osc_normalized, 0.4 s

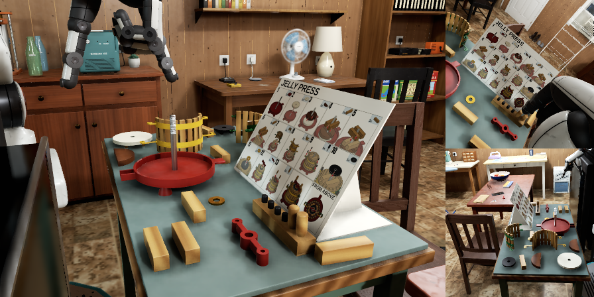R 276 -446 345, 0 0 -100, 100 1 0, 97, tips 21 -16 175, 22 143 178, 9 62 106, -14 57 94, -30 56 85. Base. Camera 142 -1034 414, 44 84 -31, 89 -46 0

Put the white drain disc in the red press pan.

[0.095, 0.414, -0.129, 0.056, 0.024, 0.203, -0.42, 0.000, 0.000, 0.000, 0.000, 0.000, 0.000, 0.000, 0.000, 0.000, 0.000, 0.000, 0.000, 0.000, 0.000, 0.000, 0.000, 0.000, 0.000]
